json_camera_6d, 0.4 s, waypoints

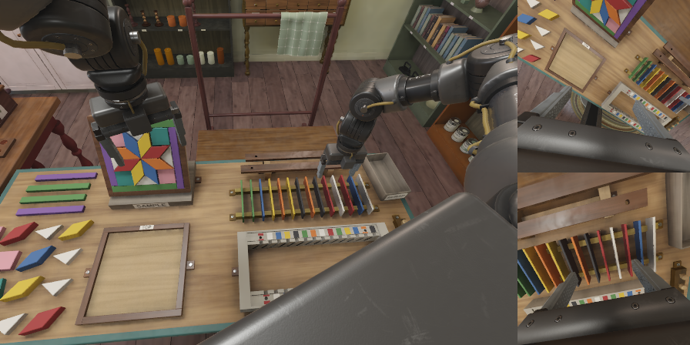R 252 2 825, -3 60 80, 100 -5 7, 97. L -210 -47 494, -3 60 80, 89 -36 30, 110. Camera 802, 3 -60 -80
{"right": {"position": [0.252, 0.002, 0.825], "rotation": [-0.084, -0.799, 0.595, 0.996, -0.051, 0.072], "gripper": 0.097}, "left": {"position": [-0.210, -0.047, 0.494], "rotation": [-0.462, -0.716, 0.524, 0.886, -0.355, 0.297], "gripper": 0.110}}

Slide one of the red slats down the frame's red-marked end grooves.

{"right": {"position": [0.251, 0.043, 0.882], "rotation": [-0.083, -0.798, 0.596, 0.996, -0.051, 0.070], "gripper": 0.029}, "left": {"position": [-0.209, -0.047, 0.494], "rotation": [-0.464, -0.713, 0.526, 0.886, -0.360, 0.294], "gripper": 0.110}}
